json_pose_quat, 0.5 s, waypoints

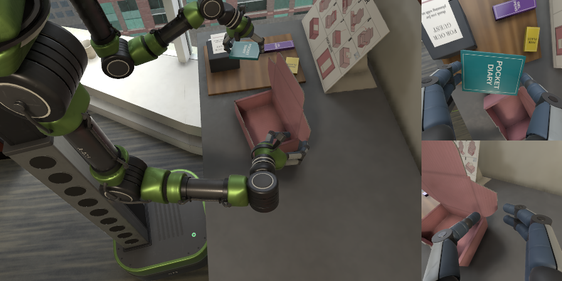R 553 -178 974, 79 45 -41, 49 -87 -1, 40, tips 0 -29 145, 12 28 147, -12 28 147. L 523 232 975, 19 18 -97, 86 -50 7, 100, tips 0 58 145, 12 -59 146, -12 -58 146. Base. Camera 305 -640 1789, 2 55 -84, 97 -21 -11
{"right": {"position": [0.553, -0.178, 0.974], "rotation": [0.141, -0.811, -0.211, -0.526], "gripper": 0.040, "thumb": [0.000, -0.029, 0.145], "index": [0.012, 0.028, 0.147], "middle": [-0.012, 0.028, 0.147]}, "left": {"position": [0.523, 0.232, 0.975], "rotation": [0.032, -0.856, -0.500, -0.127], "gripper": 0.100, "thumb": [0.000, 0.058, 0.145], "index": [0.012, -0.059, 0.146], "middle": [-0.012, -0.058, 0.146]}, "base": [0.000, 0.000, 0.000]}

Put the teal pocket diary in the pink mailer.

{"right": {"position": [0.554, -0.178, 0.973], "rotation": [0.141, -0.812, -0.211, -0.526], "gripper": 0.039, "middle": [-0.012, 0.028, 0.146]}, "left": {"position": [0.486, 0.103, 0.966], "rotation": [0.014, -0.964, -0.231, -0.132], "gripper": 0.085, "thumb": [0.000, 0.042, 0.146], "index": [0.012, -0.045, 0.147], "middle": [-0.012, -0.045, 0.148]}}
